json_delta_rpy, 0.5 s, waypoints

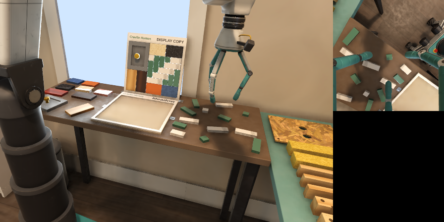R 325 -478 203, -2 0 -100, -19 98 0, 81, tips 0 -46 200, 41 24 200, -41 24 200. Base. Camera -345 -524 477, 84 28 -47, 34 -94 5

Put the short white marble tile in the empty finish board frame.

{"arm": {"position": {"x": 4.8, "y": 131.8, "z": -160.9}, "rotation": {"roll": 0.7, "pitch": 1.3, "yaw": 15.4}, "grip": 0.44, "thumb": {"thumb_x": 0.0, "thumb_y": 0.8, "thumb_z": 0.1}, "index": {"index_x": -2.0, "index_y": -1.0, "index_z": 0.0}, "middle": {"middle_x": 2.0, "middle_y": -1.0, "middle_z": 0.0}}}
